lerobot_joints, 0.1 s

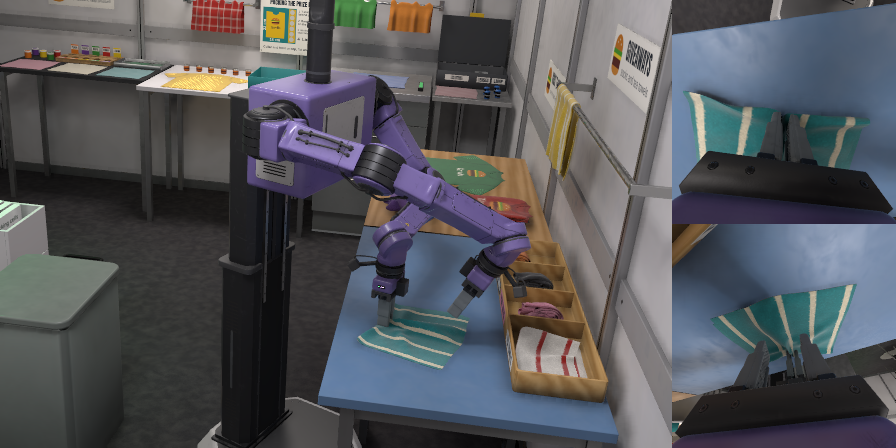R joints 90 7 54 55 -21 -99 -117, 507 -83 899, -44 -3 -90, 8 -100 0, 44. L joints 44 2 95 87 -102 -109 123, 335 -100 814, 0 0 -100, -10 100 0, 11. Torso joints 841. Base. Camera 1006 -1599 1709, -45 81 -37, 86 50 6
{"right_j1.pos": 90.0, "right_j2.pos": 6.9, "right_j3.pos": 53.8, "right_j4.pos": 55.2, "right_j5.pos": -21.1, "right_j6.pos": -98.9, "right_j7.pos": -116.9, "right_grip.pos": 47, "left_j1.pos": 43.6, "left_j2.pos": 2.3, "left_j3.pos": 94.9, "left_j4.pos": 86.9, "left_j5.pos": -101.6, "left_j6.pos": -108.8, "left_j7.pos": 123.4, "left_grip.pos": 12, "t1.pos": 840.7, "forward.pos": 0.0, "left.pos": 0.0, "turn_left.pos": 0.0}

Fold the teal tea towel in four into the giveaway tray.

{"right_j1.pos": 89.9, "right_j2.pos": 6.8, "right_j3.pos": 53.8, "right_j4.pos": 55.1, "right_j5.pos": -21.0, "right_j6.pos": -99.0, "right_j7.pos": -116.9, "right_grip.pos": 47, "left_j1.pos": 43.5, "left_j2.pos": 2.5, "left_j3.pos": 94.8, "left_j4.pos": 86.8, "left_j5.pos": -101.8, "left_j6.pos": -108.3, "left_j7.pos": 123.0, "left_grip.pos": 5, "t1.pos": 840.5, "forward.pos": 0.0, "left.pos": 0.0, "turn_left.pos": 0.0}
